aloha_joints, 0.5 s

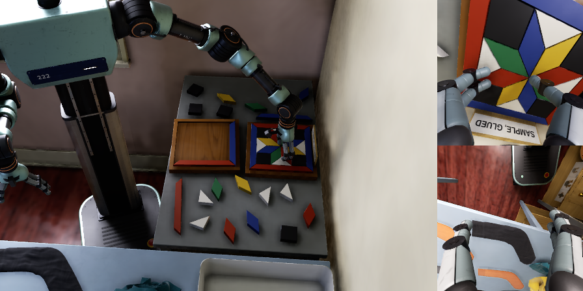R joints -27 3 135 3 -108 -87, 260 -245 170, 0 0 -100, 0 100 0, 126, tips 0 -75 146, 12 74 147, -12 74 147. L joints -16 58 52 74 -58 -41, 240 691 53, 0 0 -100, -100 6 0, 63, tips 0 40 139, 12 -39 140, -12 -40 140. Torso joints 885. Base. Camera 1273 142 1402, -63 18 -75, 28 96 -1
[-0.287, 1.012, 0.914, 1.299, -1.009, -0.720, 0.50, 0.000, 0.040, 0.139, 0.012, -0.039, 0.140, -0.012, -0.040, 0.140, -0.472, 0.058, 2.357, 0.056, -1.884, -1.527, 1.00, 0.000, -0.075, 0.146, 0.012, 0.074, 0.147, -0.012, 0.074, 0.147, 0.885, 0.000, 0.000, 0.000]

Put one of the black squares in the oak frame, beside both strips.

[-0.300, 1.018, 0.930, 1.305, -1.004, -0.709, 0.50, 0.000, 0.040, 0.139, 0.012, -0.040, 0.140, -0.012, -0.040, 0.140, -0.474, 0.069, 2.357, 0.067, -1.881, -1.519, 1.00, 0.000, -0.075, 0.146, 0.012, 0.074, 0.147, -0.012, 0.074, 0.147, 0.885, 0.060, 0.019, -0.213]
